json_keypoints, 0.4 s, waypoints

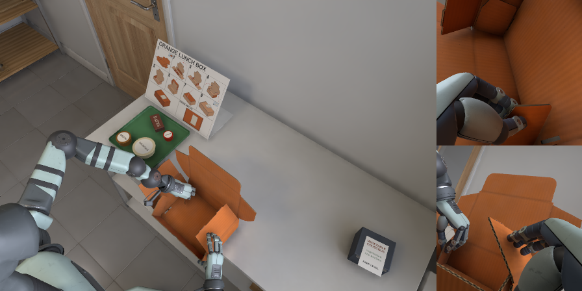R 424 -86 92, 42 76 -49, 67 10 73, 81, tips 13 -22 96, 17 84 106, 3 86 105, -11 82 102. L 533 111 56, 30 16 -94, -40 92 2, 0, tips 14 -34 104, 18 -44 105, 4 -44 104, -10 -46 101. Base. Camera 199 -331 1166, 44 37 -82, 64 -77 0
{"right": {"points": [373.8, -177.5, 151.1, 390.1, -91.1, 55.2, 457.8, -80.7, 128.8], "thumb": [12.9, -22.0, 96.2], "index": [17.3, 83.9, 105.9], "middle": [3.3, 85.9, 105.4], "ring": [-10.5, 82.2, 101.9]}, "left": {"points": [496.3, 92.4, 168.8, 528.7, 120.2, 56.2, 536.6, 101.9, 55.8], "thumb": [13.7, -33.5, 103.7], "index": [17.9, -44.1, 104.9], "middle": [3.9, -44.0, 103.8], "ring": [-10.0, -45.6, 100.6]}, "base": [0.0, 0.0, 0.000]}

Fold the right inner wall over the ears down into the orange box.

{"right": {"points": [376.6, -175.0, 155.9, 396.4, -92.6, 57.2, 461.2, -79.0, 132.8], "thumb": [13.1, -18.9, 97.9], "index": [17.4, 80.8, 106.6], "middle": [3.3, 82.4, 105.4], "ring": [-10.6, 80.9, 101.9]}, "left": {"points": [496.0, 91.8, 168.3, 527.9, 119.1, 55.5, 535.8, 100.8, 55.0], "thumb": [17.3, -51.0, 95.8], "index": [16.8, -33.0, 99.9], "middle": [3.9, -41.1, 102.6], "ring": [-10.6, -47.0, 101.2]}, "base": [0.0, -0.5, 0.000]}
